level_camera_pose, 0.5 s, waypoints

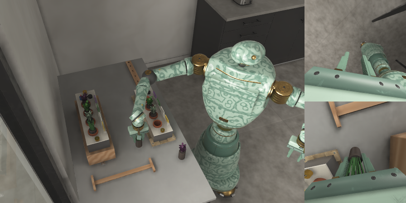R -78 1343 972, -1 100 1, -94 -1 -33, 39. L 713 1196 759, 1 100 1, -84 0 54, 38. Base. Camera 1438, 0 72 69, 100 0 0
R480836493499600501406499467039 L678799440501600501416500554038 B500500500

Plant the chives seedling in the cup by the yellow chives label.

R501813514500600501406500467029
